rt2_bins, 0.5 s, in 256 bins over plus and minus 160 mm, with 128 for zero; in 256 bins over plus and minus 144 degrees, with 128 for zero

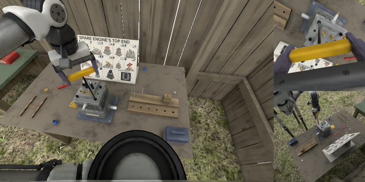R 558 208 356, 0 0 -100, -53 85 0, 99. Base. Head 0 54. Camera 243 0 694, 59 0 -81, 0 -100 0

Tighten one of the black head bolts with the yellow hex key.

0 128 128 128 128 128 184 48 128 128 128 128 128
